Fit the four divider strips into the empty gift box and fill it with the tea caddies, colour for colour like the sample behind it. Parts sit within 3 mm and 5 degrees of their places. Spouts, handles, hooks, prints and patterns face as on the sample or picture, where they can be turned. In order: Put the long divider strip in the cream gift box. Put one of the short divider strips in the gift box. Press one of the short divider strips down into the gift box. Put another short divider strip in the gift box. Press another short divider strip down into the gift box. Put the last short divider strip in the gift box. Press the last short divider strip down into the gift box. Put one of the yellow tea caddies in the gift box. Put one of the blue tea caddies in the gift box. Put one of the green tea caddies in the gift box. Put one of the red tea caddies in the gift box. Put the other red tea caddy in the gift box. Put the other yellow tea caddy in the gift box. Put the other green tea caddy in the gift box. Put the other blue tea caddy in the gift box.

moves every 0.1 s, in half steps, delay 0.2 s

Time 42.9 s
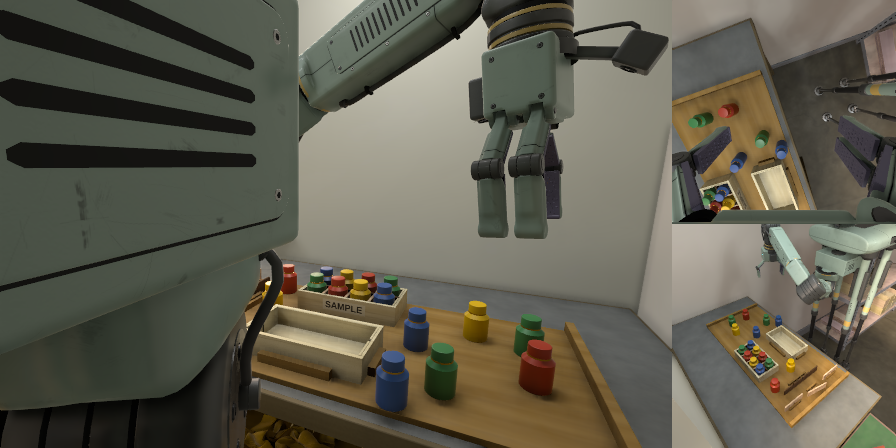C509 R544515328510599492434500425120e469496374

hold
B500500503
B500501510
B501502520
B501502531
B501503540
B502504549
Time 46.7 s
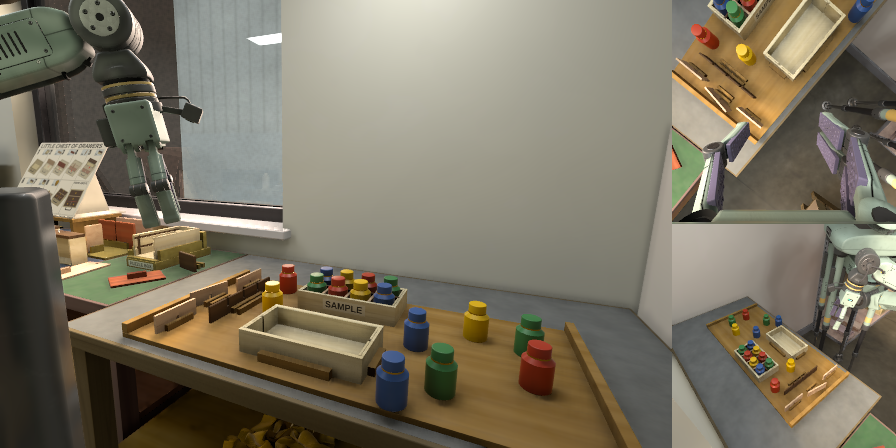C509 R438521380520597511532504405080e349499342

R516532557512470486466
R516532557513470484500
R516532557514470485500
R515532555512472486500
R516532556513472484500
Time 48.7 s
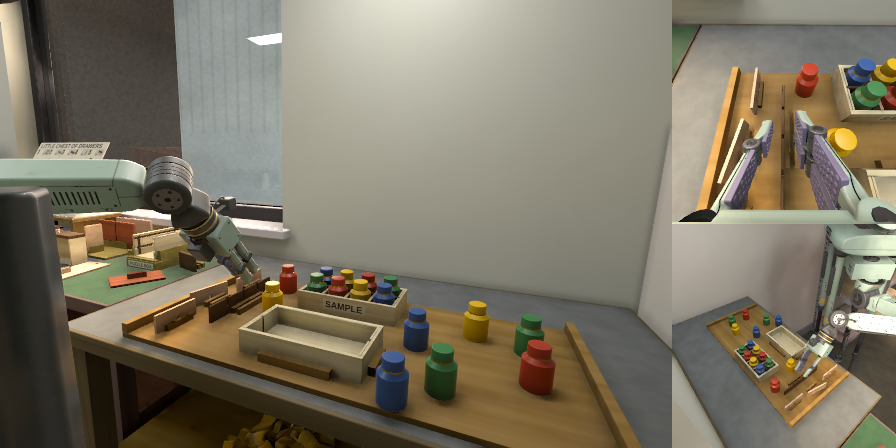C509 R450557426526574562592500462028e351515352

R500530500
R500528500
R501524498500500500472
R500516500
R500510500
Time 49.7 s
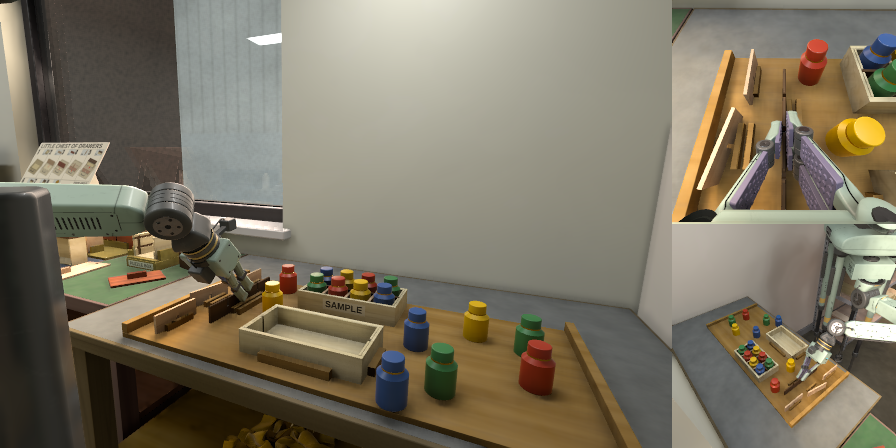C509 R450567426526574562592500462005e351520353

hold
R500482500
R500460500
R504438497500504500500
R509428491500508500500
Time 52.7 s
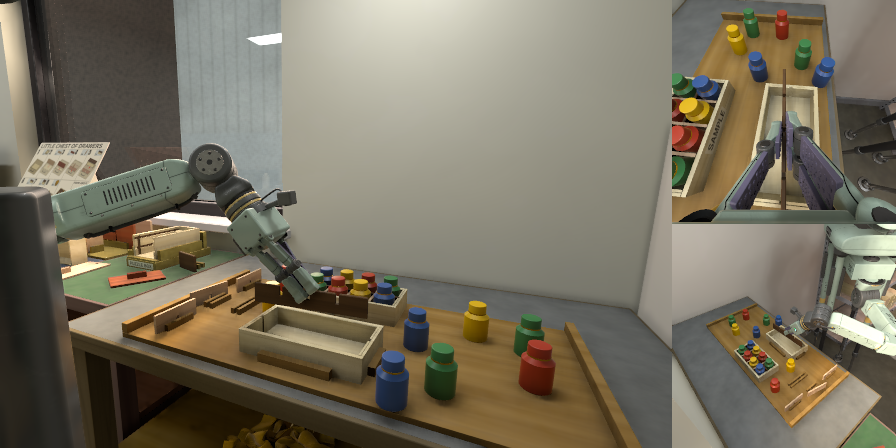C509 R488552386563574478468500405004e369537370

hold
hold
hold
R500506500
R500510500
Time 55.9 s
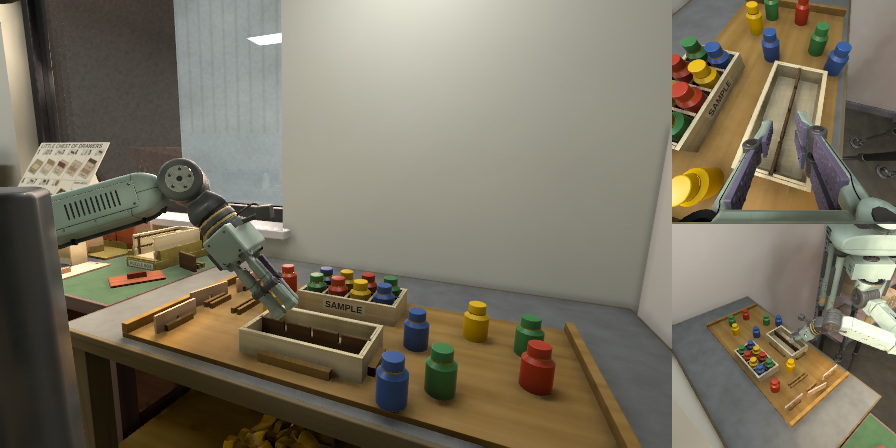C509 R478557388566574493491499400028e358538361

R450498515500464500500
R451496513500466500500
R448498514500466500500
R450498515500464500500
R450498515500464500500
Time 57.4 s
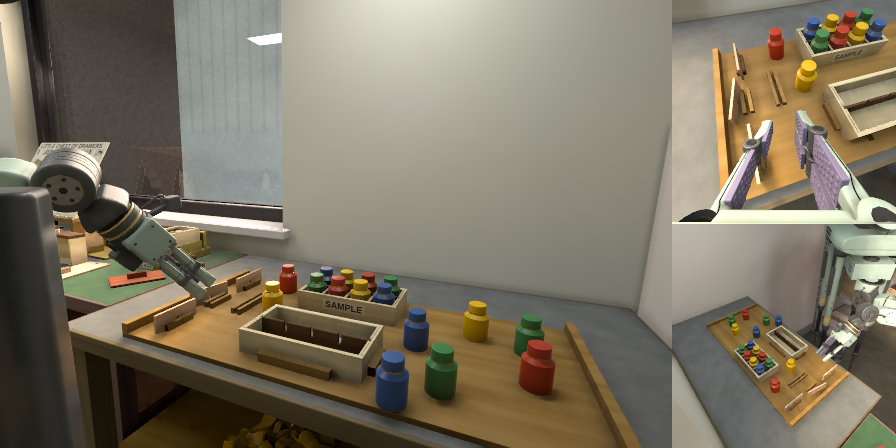C509 R436554399541574553579500439028e333525324

R459508510499472502500
R471514508500480500500
R482516504500488500500
R493510501
hold
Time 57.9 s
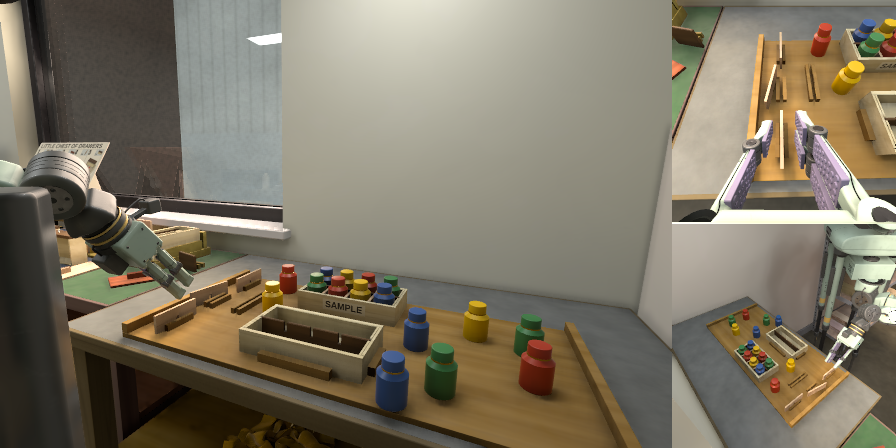C509 R426557402527574561592500461028e332523319

hold
hold
R500512500500498500500
R500524500
R501530498
R501532498
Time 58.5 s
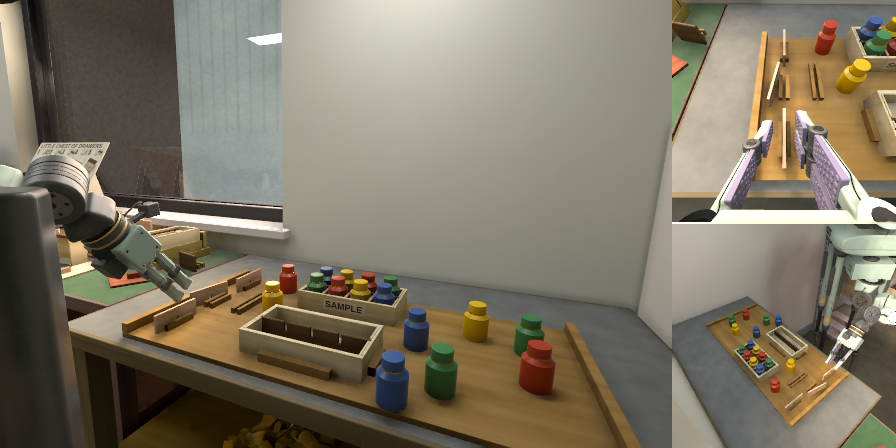C509 R425558402526574562592500462028e332523319

R500528500
R500524500500500500472
R500516500
R500510500
hold
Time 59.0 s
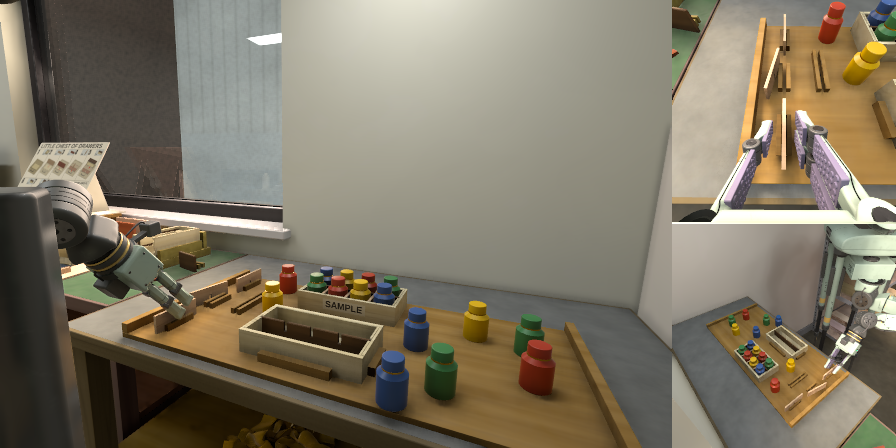C509 R425566402526574562593500462027e331528319

hold
hold
R500484500
R500468500
R508464497
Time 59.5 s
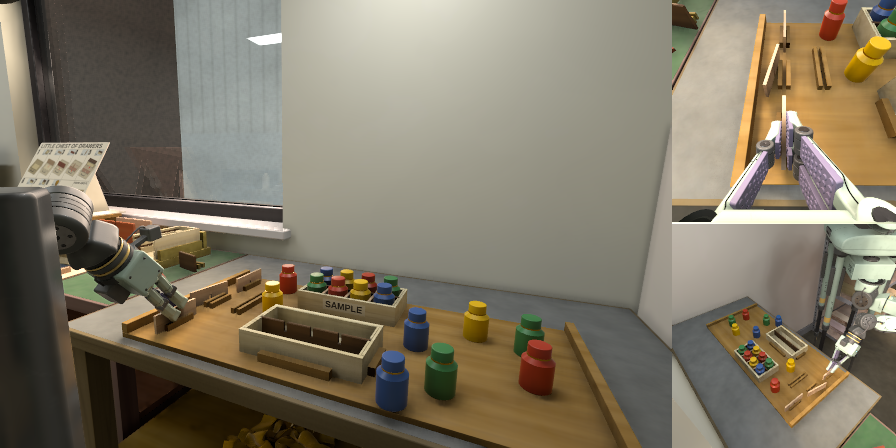C509 R425567402526574562593500462005e331529319

R521470495
R546474490
R571478485
R591484481
R598488480
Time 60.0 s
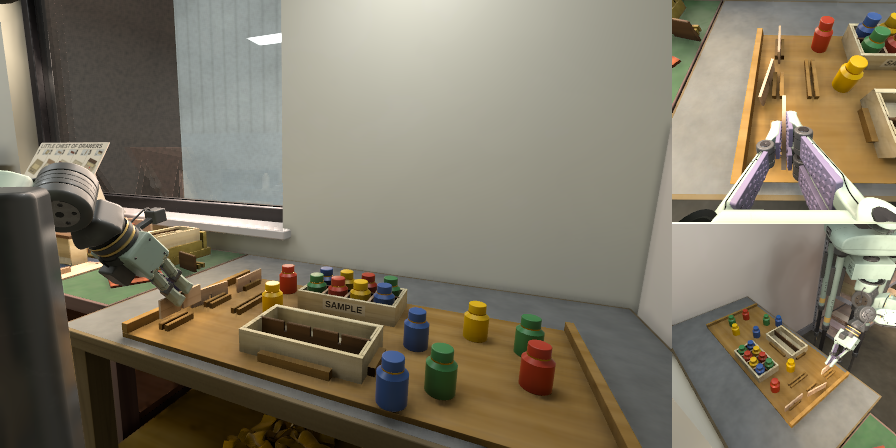C509 R430559401526574562593500462004e333523324

R599490477
R600492475
R600492472
R599492470
R599492465e609454572
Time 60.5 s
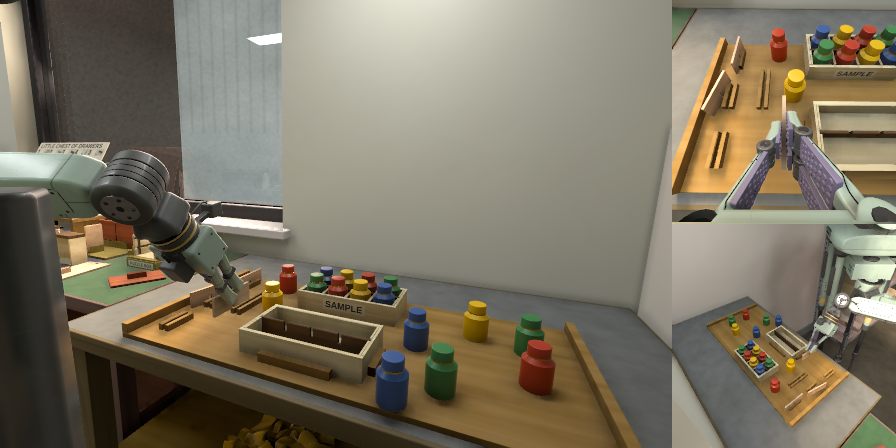C509 R456556394525574562593500462004e351512350

R598492462
R599492461e619488565
R595494459498500499500e621512562
R589500462e618508547
R577504468
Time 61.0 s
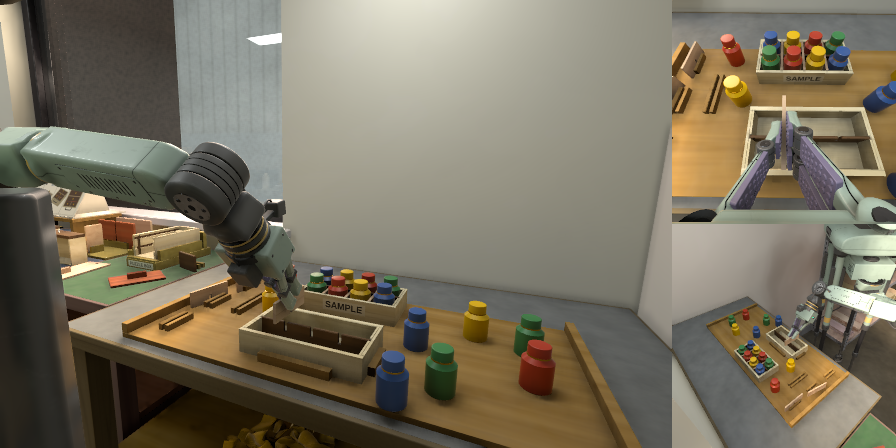C509 R483554385525574562593500462004e380502370

R557508475501500498500
R532514485
R513510493
R503504499
hold
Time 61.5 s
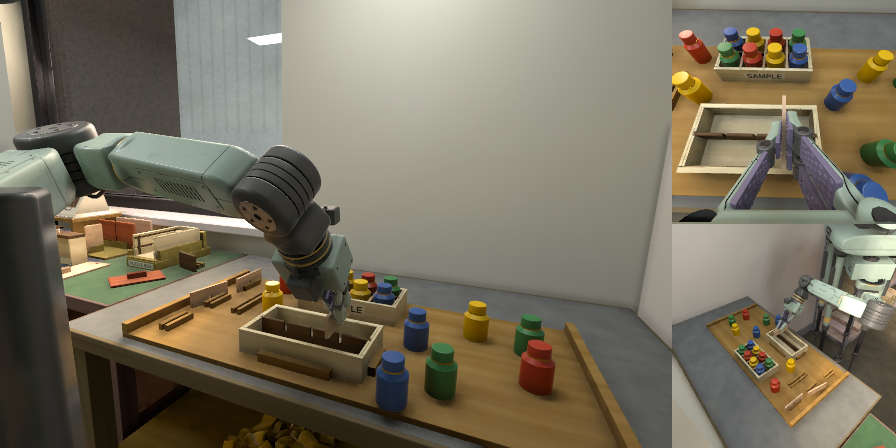C509 R501555377525574562593500463004e404503378

hold
R500504500
R499510502
R500512500
R500512500
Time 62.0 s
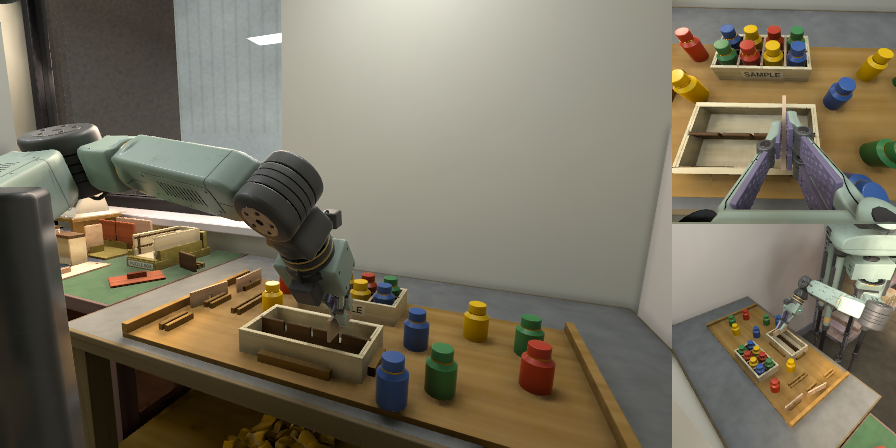C509 R501556377525574562593499463004e404503378

R500514500
R500518500
R500520500
R500522500499500502500
R500524500
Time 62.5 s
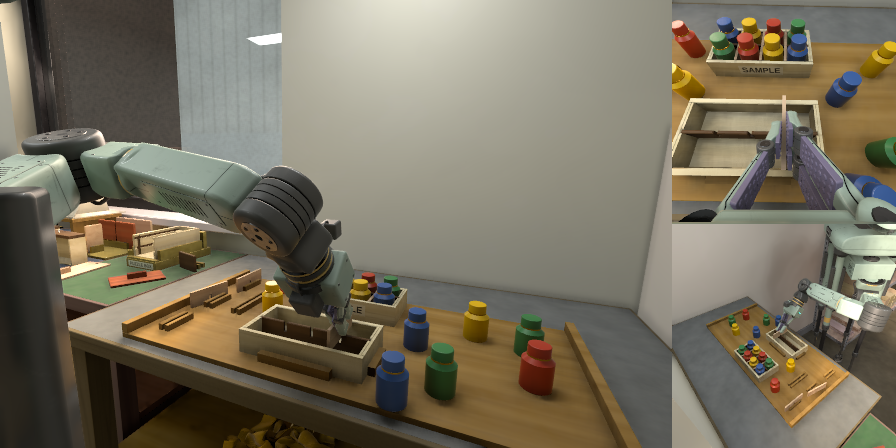C509 R501560377525574562593499463004e405505379

R500522500
R500516500
R499508502500500500510
R500502500499500502508
R500496500
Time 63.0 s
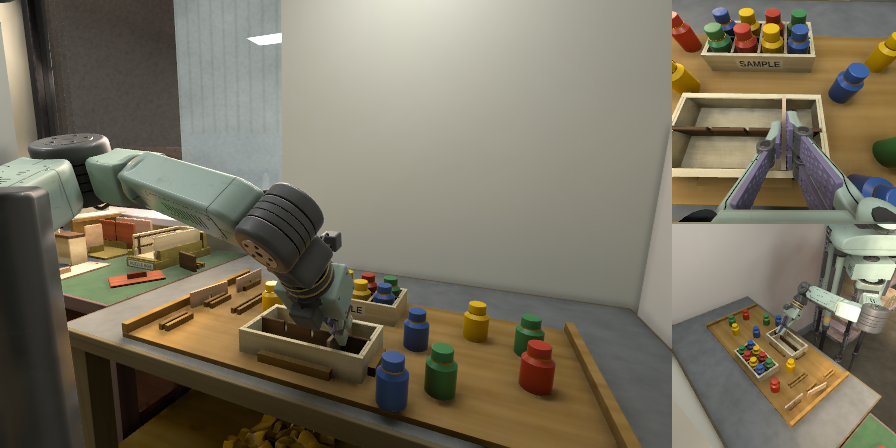C509 R501564377525574563593500463004e406506379

R501494503
hold
hold
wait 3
R500492500
R501482498
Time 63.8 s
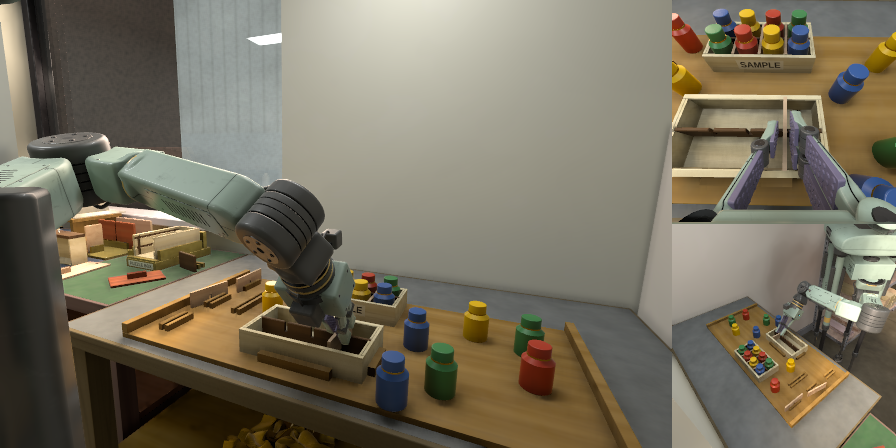C509 R501563377525574562593500463014e406506379

R503478499
R506480496
R513488493
R519496489
R515502492
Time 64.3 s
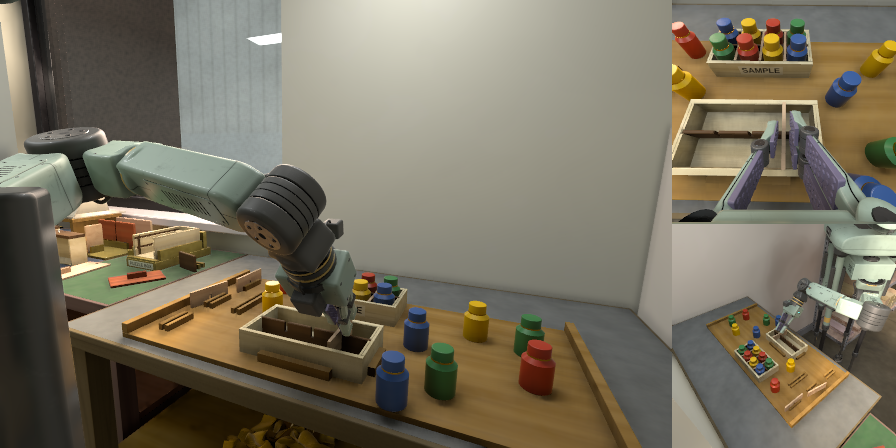C509 R502559377524574562593500463014e406504379

R505508498
R500512500
R500514500
R500516500
R500516500
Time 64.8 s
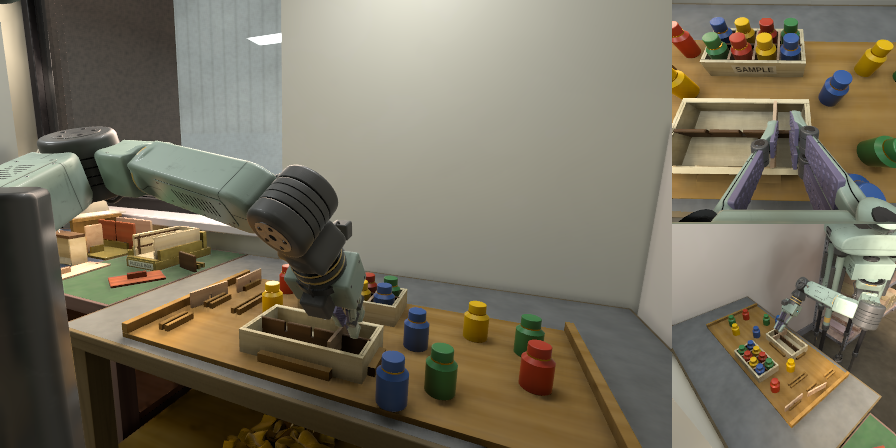C509 R505560376524574562593500463014e410504379

R500520500
R500520500
hold
hold
R497492501
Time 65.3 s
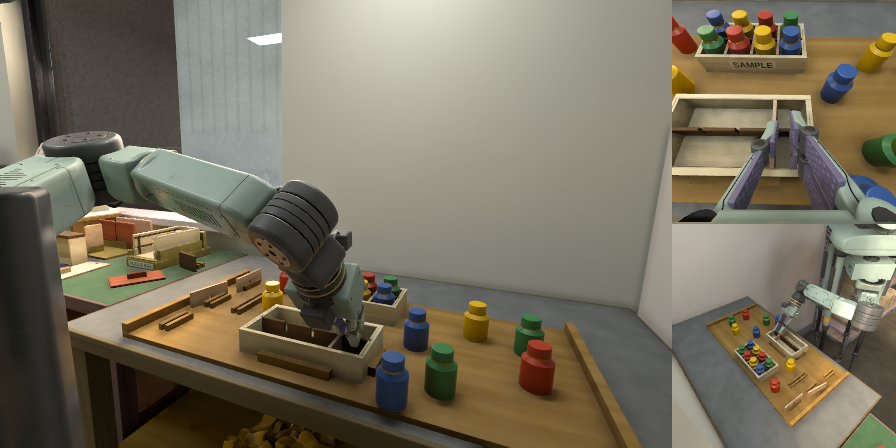C509 R505563376525574563593501463014e411505380

R493476505498500499508
R476470517498502499500
R455476531498504499500
R435484548500506500500
R421488558500506500500
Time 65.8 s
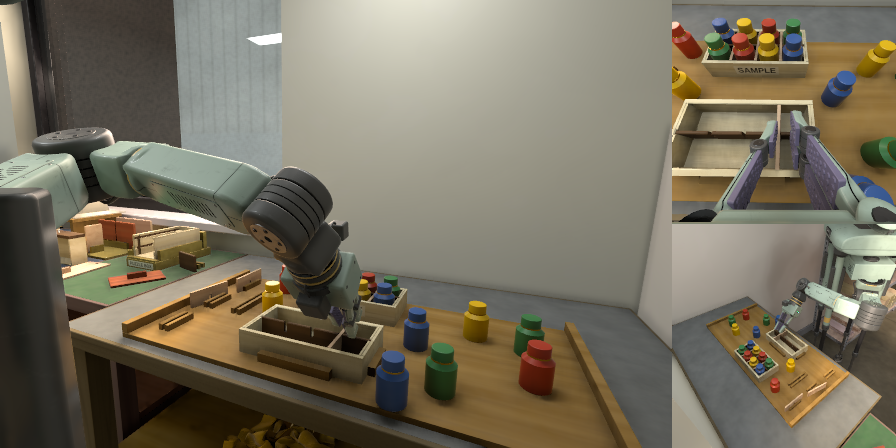C509 R502559377525574562593500462019e406504379

R414492562500506500500
R412494563500506500500
R412494563500506500500
R412496563500506500500
R412496563500506500500
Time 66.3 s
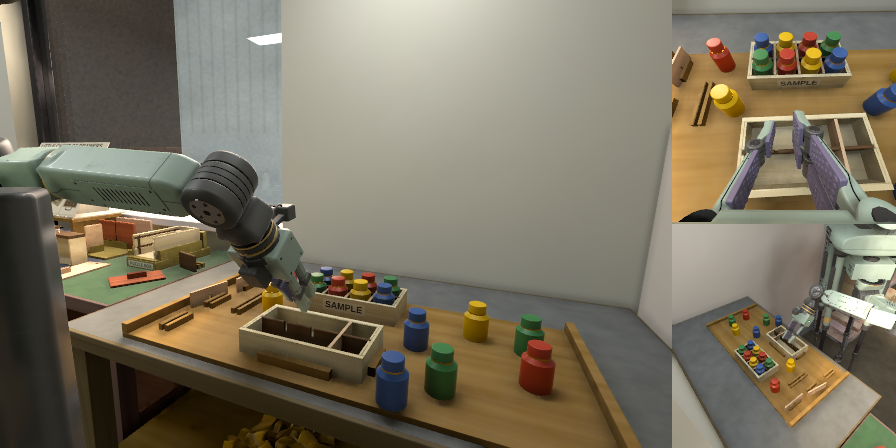C509 R481556392529574560590500457022e374509369

R411498565500506500500
R411498565502508501500
R412496563502508501500
R412496563500506500500
R412500563500506500500
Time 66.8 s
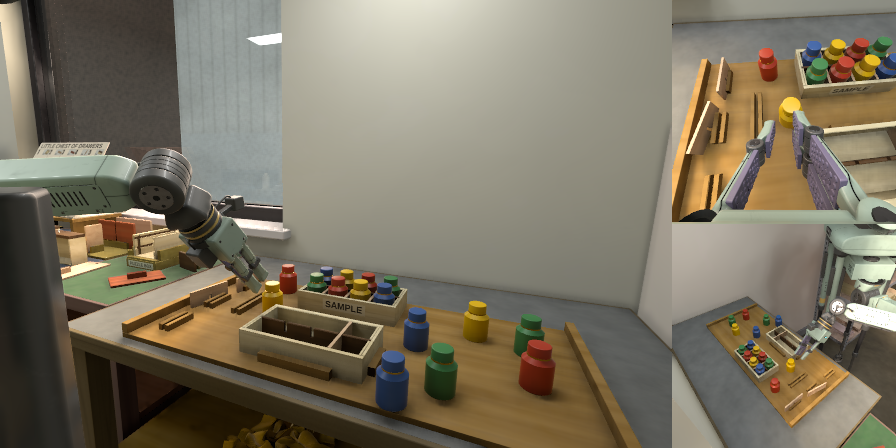C509 R457555410533574558587500451022e350519352

R415504560500506500500
R425508554500506500500
R447512538
R469516520
R487510509501500503500
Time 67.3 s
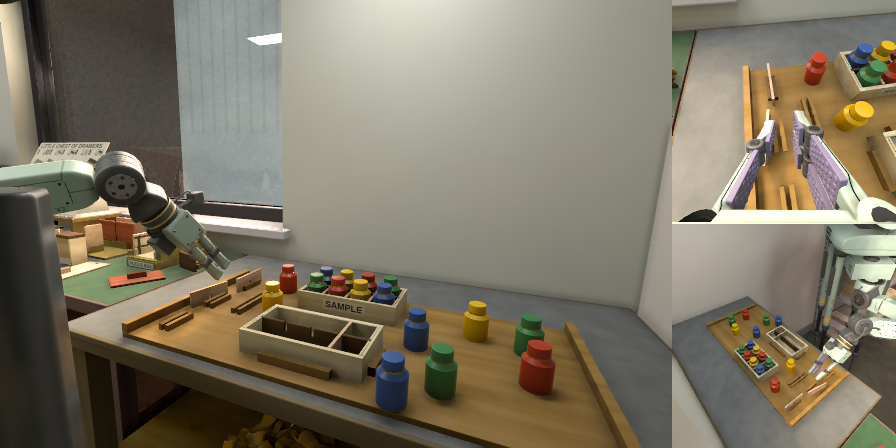C509 R434555426537574556584499446022e340526339

hold
hold
hold
hold
R502514501
